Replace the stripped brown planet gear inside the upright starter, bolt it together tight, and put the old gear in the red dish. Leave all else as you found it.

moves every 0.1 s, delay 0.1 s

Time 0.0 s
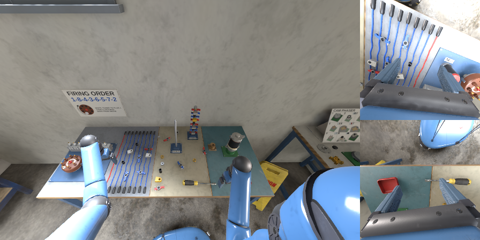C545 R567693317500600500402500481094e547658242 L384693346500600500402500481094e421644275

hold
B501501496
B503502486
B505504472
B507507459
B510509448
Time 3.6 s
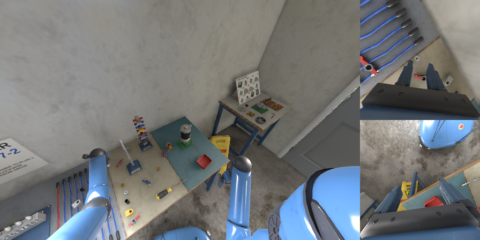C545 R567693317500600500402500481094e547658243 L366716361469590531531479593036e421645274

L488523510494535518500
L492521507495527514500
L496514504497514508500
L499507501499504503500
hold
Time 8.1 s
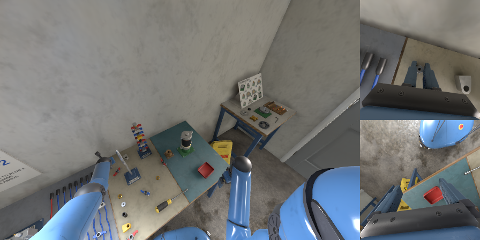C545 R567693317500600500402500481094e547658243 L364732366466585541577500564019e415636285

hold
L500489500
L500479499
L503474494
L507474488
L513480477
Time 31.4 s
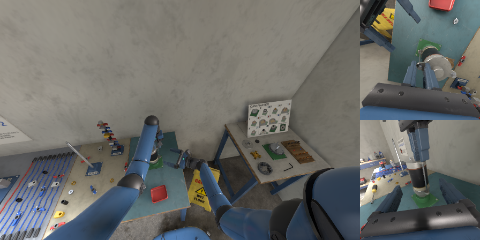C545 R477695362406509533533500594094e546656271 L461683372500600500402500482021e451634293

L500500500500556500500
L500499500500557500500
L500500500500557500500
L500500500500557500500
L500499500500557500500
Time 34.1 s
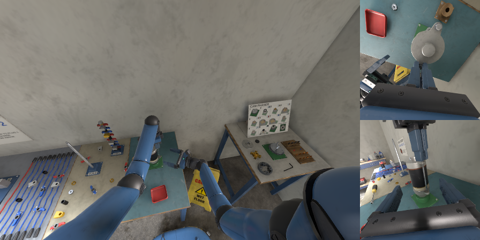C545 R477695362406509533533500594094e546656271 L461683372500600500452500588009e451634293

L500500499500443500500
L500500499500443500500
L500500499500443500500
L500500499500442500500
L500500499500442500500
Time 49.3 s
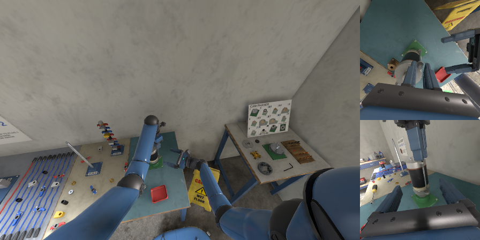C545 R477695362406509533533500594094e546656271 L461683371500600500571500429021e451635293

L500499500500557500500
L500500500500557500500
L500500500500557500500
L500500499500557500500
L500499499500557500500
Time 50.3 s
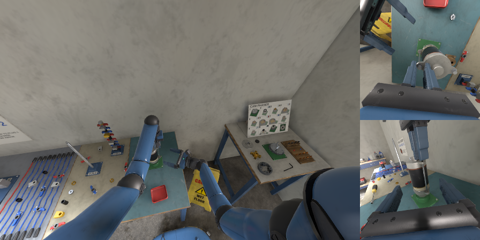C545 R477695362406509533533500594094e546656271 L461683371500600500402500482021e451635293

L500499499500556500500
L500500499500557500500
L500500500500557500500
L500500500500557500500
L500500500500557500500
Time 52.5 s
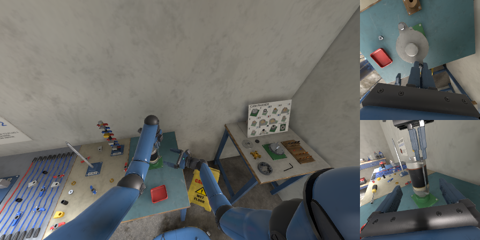C545 R477695362406509533533500594094e546656271 L461683371500600500527500596009e451635293

L499499499499442500500
L499499498499442500500
L499499498500442500500
L499499498500442500500
L499499498499442500500
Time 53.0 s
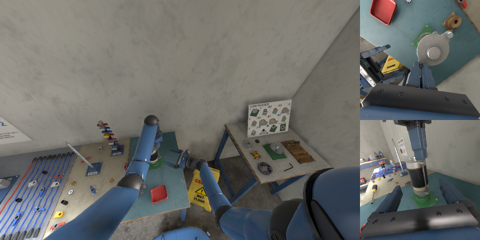C545 R477695362406509533533500594094e546656270 L461682371500600500427500568009e451635292

L499499498499442500500
L499499498499442500500
L499499498499442500500
L499499498499442500500
L499499498500442500500
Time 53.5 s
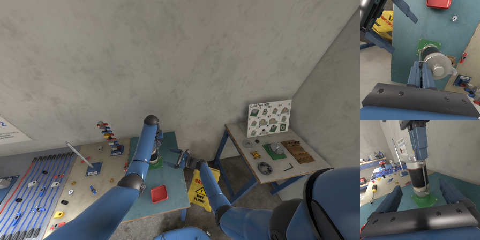C545 R477695362406509533533500594094e546656271 L461682372500600500406500467009e451634293

L499499498500442500500
L499499498499442500500
L500499498499442500500
L500499498500442500500
L500499499500442500500
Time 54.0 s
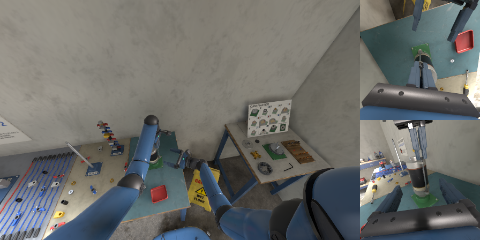C545 R477695362406509533533500594094e546656271 L461682372500600500475500403009e451635293

L499499499499442500500
L499499499500442500500
L499499499500443500500
L499499499500447500500
L500498499500467500500
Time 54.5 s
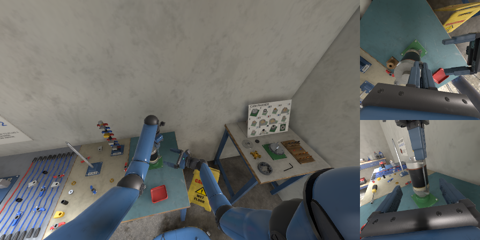C545 R477695362406509533533500594094e546656271 L461682372500600500582500442009e451635293

L500496499
L500497499500498500500
hold
hold
hold
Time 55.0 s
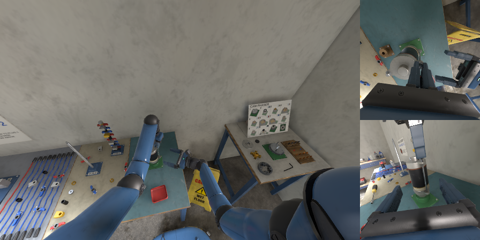C545 R477695362406509533533500594094e546656271 L461681371500600500595500469009e451635293

hold
hold
L500500500
hold
hold
L500501500
L500503500500500500512
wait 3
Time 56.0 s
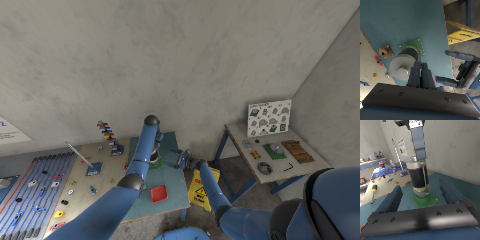C545 R477695362406509533533500594094e546656271 L461682372500600500595500469009e451635293

hold
hold
hold
L500496500
L500492500500503500500
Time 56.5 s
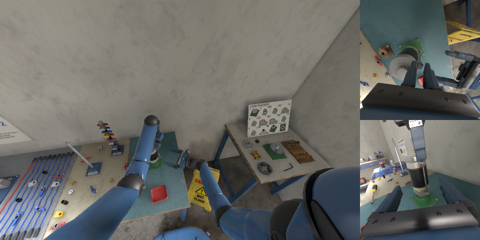C545 R477695362406509533533500594094e546656271 L461682372500600500595500469021e451635293

L498491499500516500500
L496492499500531501500
L494494499500542501500
L493496498500549500500
L493497498499552500500
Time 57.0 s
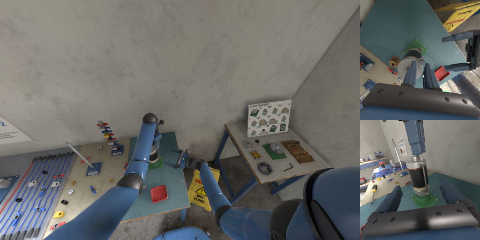C545 R477695362406509533533500594094e546656271 L459679371500600500574501433021e451635293

L493498498499552500500
L492498499500552500500
L492499498500552500500
L493499498500552500500
L493499498500552500500
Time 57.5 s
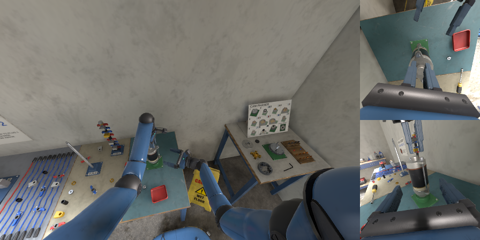C545 R477695362406509533533500594094e546656271 L455678370500600500484500401021e449635292

L493499499500552500500
L493499499500552500500
L493499498500552500500
L493499498500552500500
L493499498500552500500
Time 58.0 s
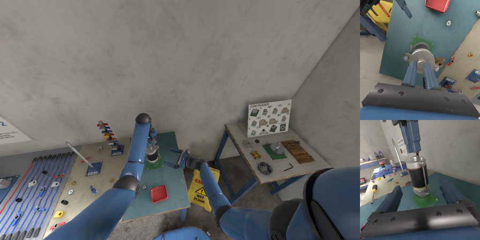C545 R477695362406509533533500594094e546656271 L451677369500600500405500469021e447636291

L493500498500552500500
L493500499500552500500
L492500499500553500500
L493500498500553500500
L493501498500552500500
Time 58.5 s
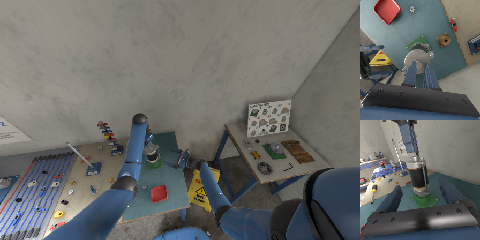C545 R477695362406509533533500594094e546656271 L447677369500600500416500555021e445637291

L493501498500552501500
L493501498500552501500
L493501499500552500500
L492501499500552500500
L493501498500552500500
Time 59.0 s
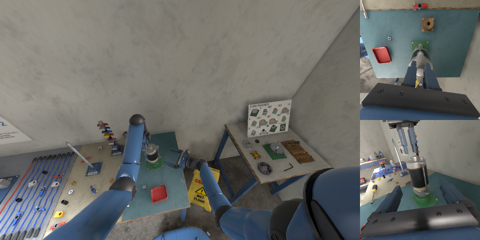C545 R477695362406509533533500594094e546656271 L443678368500600500501500600021e443637290

L493501498500552500500
L493502499500552500500
L493503499500551500500
L494505499500545500500
L495507499500536500500
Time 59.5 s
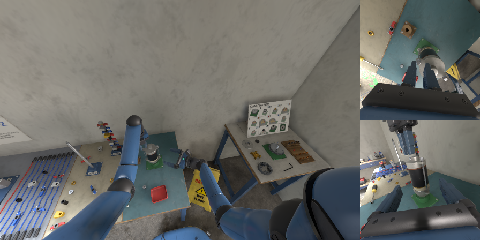C545 R477695362406509533533500594094e546656271 L439679367500600500588500547021e442638290

L497509499500521500500
L499511499
L500507499
L500502499
hold
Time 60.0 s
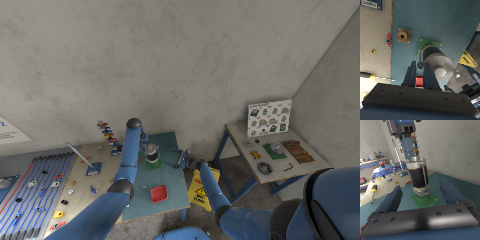C545 R477695362406509533533500594094e546656271 L438684367500600500597500523021e441639288

hold
L500500500500500500479
hold
hold
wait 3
L500499500500496500500
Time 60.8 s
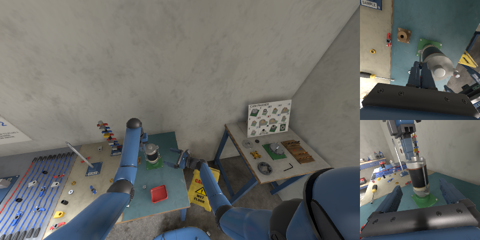C545 R477695362406509533533500594094e546656271 L438684367500600500597500523009e441639288

L500499500500477500500
L500499500500456500500
L499499500500447500500
L499499500500446500500
L499499499500445500500
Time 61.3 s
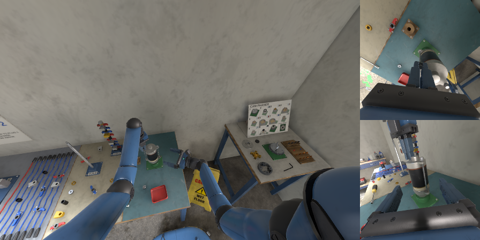C545 R477695362406509533533500594094e546656271 L438684367500600500571500571009e441639288

L499499499500445501500
L499499499500445501500
L499499499500445500500
L499499499500446500500
L499499498500446500500
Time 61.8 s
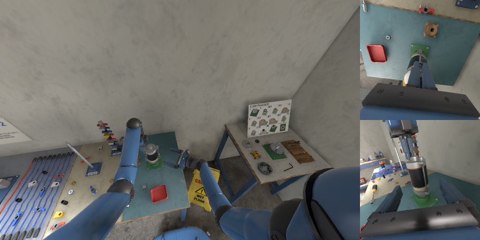C545 R477695362406509533533500594094e546656271 L438684367500600500474500597009e441639288

L499499498499445500500
L499499498499445500500
L499499498499445500500
L499499498500445500500
L499499497500445500500
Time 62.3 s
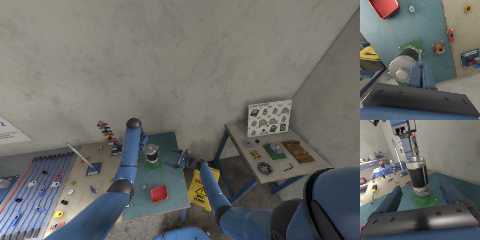C545 R477695362406509533533500594094e546656271 L438684367500600500407500537009e441639288

L500499497499446500500
L500499497499446500500
L500499497499445500500
L500499498499445500500
L501499498500445500500
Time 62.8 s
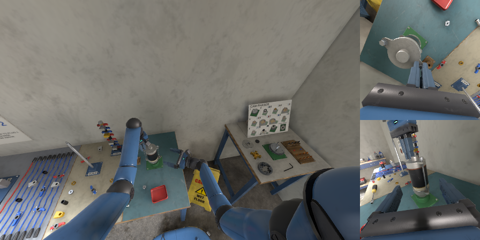C545 R477695362406509533533500594094e546656271 L438684367500600500429500430009e441639288

L501499498500445500500
L501499498500446500500
L501499498500446500500
L501499498500445499500
L501499499500445499500
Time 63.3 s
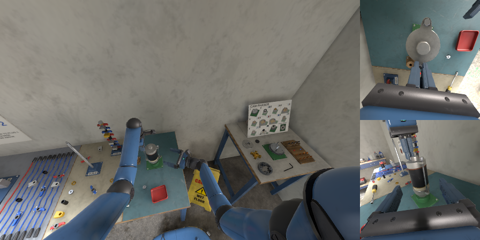C545 R477695362406509533533500594094e546656271 L438684367500600500524500403009e441639288

L501499499500446500500
L501499499500446500500
L500499499500449500512
L500499499500468500500
hold
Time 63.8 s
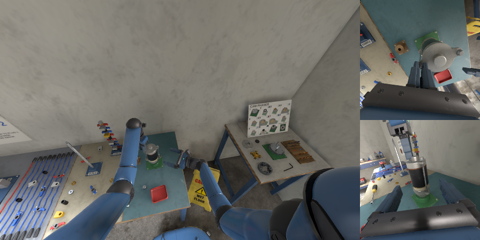C545 R477695362406509533533500594094e546656271 L438684367500600500595500470009e441639288

hold
L500500500500504500500
L500500500500524500500
L500500500500546500500
L500500500500555500500
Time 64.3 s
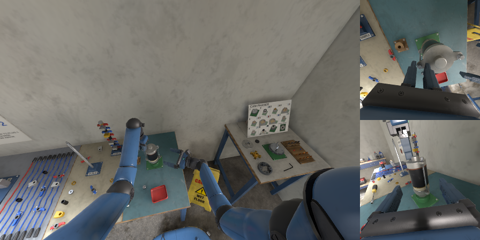C545 R477695362406509533533500594094e546656271 L438684367500600500594500465021e441639288

L500500500500556500500
L500499500500557500500
L500499500500557500500
L500499500500557500500
L500500500500557500500
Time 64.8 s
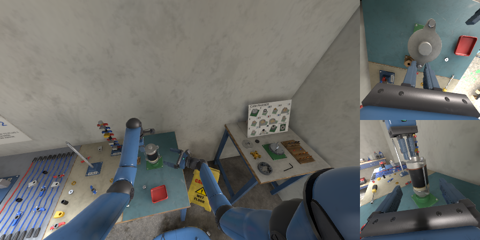C545 R477695362406509533533500594094e546656271 L438684367500600500514500401021e441639288

L500500500500557500500
L500500499500556500500
L500499499500556500500
L500500500500557500500
L500500500500557500500
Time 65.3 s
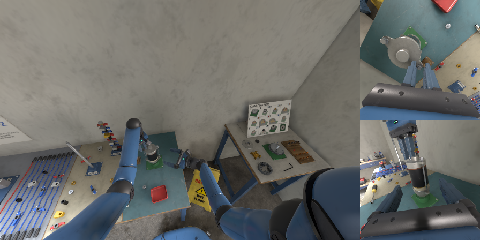C545 R477695362406509533533500594094e546656271 L438684367500600500419500441021e441639288

L500500500500557500500
L500499500500557500500
L500499500500557500500
L500500499500557500500
L501500499500556500500
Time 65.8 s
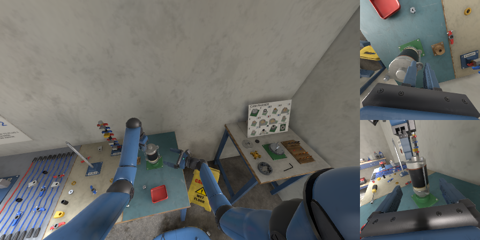C545 R477695362406509533533500594094e546656271 L438683367500600500410500545021e441639288

L501500500500557500500
L500499500500557500500
L500499500500557500500
L500500500501557500500
L500500500501556500500
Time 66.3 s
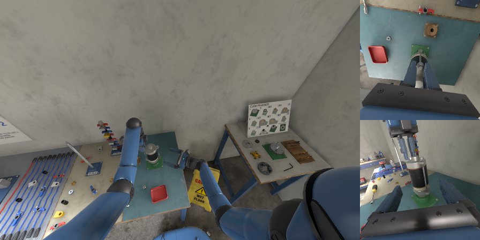C545 R477695362406509533533500594094e546656271 L438683367500600499498501600021e441638289

L500500499500553500479
L500499500500535500500
L500499500500514500500
hold
hold
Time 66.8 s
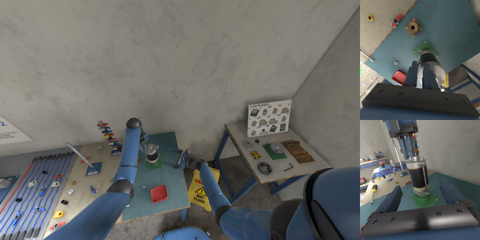C545 R477695362406509533533500594094e546656271 L438683367500600500566500575011e441639288

L499500499500500500500
hold
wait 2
L500500499500476500500
L500500499500451500500
L499500499500443500500
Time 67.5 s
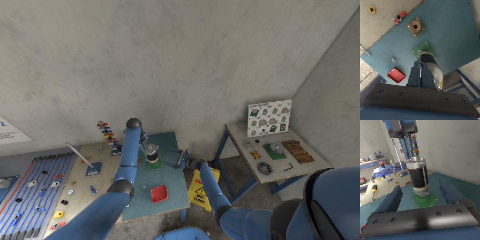C545 R477695362406509533533500594094e546656271 L438683367500600500546500589009e441639288

L499500499499443500500
L499500499499443500500
L499500499500443500500
L499500498500443500500
L499500498499443500500
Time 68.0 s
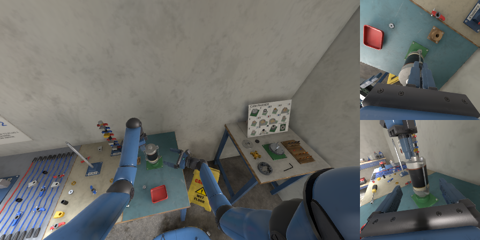C545 R477695362406509533533500594094e546656271 L438683367500600501443500582009e441639288

L499500498499443500500
L500500498499442500500
L500500498499442500500
L500500498499443500500
L500500498500443500500
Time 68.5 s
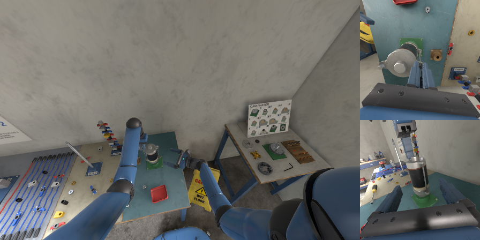C545 R477695362406509533533500594094e546656271 L438683367500600500401500487009e441639288

L500500498500442500500
L500500498499443500500
L500500498499443500500
L500500498500442500500
L500500498500443500500
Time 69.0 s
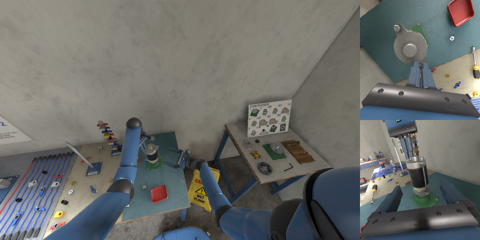C545 R477695362406509533533500594094e546656271 L438683367500600500466500406009e441639288

L500500498500443500500
L500500499500443500500
L500500499500443499500
L500500499500443500500
L500500499500443500500
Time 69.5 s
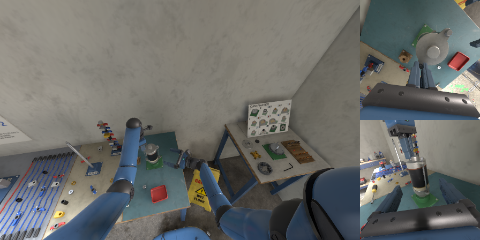C545 R477695362406509533533500594094e546656271 L438683367500600500567500426009e441639288

L500500499500446500512
L500500499500467500500
L500500499500489500500
hold
L500500500500500500500
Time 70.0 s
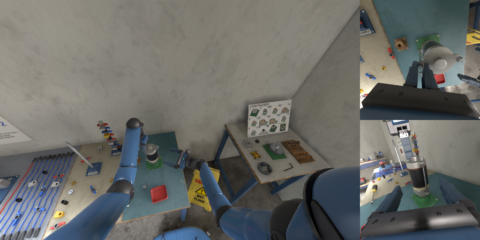C545 R477695362406509533533500594094e546656271 L438683367500600500598500480021e441639288

L500499500
L500499500500504500500
L500500500500524500500
L500500500500546500500
L500499500500555500500
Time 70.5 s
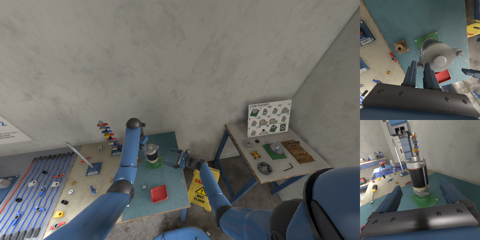C545 R477695362406509533533500594094e546656271 L438683367500600500590500455021e441639288

L500499500500556500500
L500499500500557500500
L500500500500557500500
L500500500500557500500
L500500499500557500500
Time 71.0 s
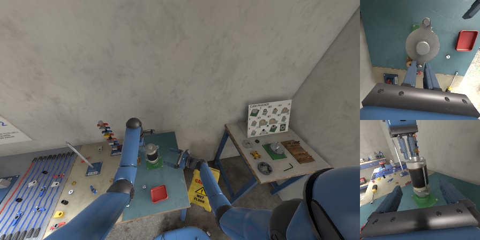C545 R477695362406509533533500594094e546656271 L438683367500600500503500400021e441639288

L500500499500556500500
L500500500500557500500
L500499500500557500500
L500499500500557500500
L500500500500557500500
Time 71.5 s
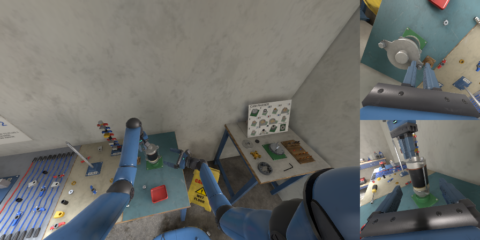C545 R477695362406509533533500594094e546656271 L438683367500600500413500451021e441639288

L500500500500556500500
L500499500500556500500
L500499499500557500500
L500500499500557500500
L500500500500557500500
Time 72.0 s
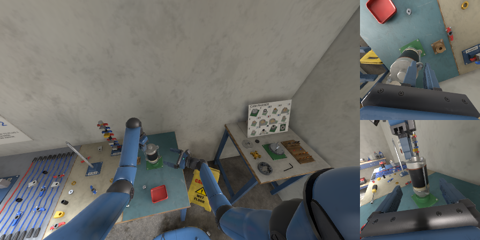C545 R477695362406509533533500594094e546656271 L438683367500600500416500554021e441639288

L500500500500557500500
L500500500500557500500
L500500499500557500500
L501499500501557500500
L501499500501556500500
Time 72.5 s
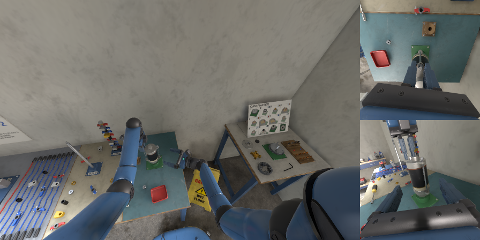C545 R477695362406509533533500594094e546656271 L438683367500600500509500600021e441638289

L500500500500553500479
L500500499500535500500
L500500500500514500500
L500500500
hold
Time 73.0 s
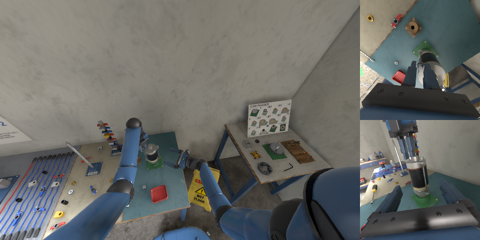C545 R477695362406509533533500594094e546656271 L438683367500600500567500575016e441639288

hold
hold
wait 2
L499499499500476500500
L499499499500452500500
L499499499500443501500
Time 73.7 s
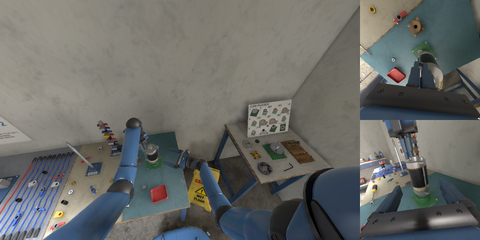C545 R477695362406509533533500594094e546656271 L438683367500600500555500583009e441639288

L499499499500442501500
L499499499500442500500
L499499499500442500500
L499499498500442500500
L499499498500443500500
